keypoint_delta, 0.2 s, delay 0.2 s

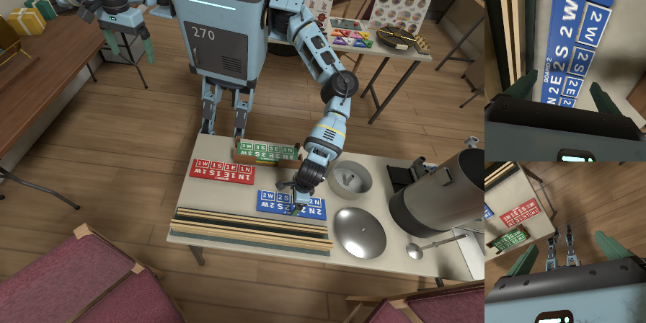R -304 384 637, 0 100 0, -95 0 30, 110. L 253 781 357, 0 100 0, 11 0 99, 102. Base. Camera 833, 5 83 56, 100 -6 0

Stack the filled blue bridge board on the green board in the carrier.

R500500500 L500524500502501499499501500
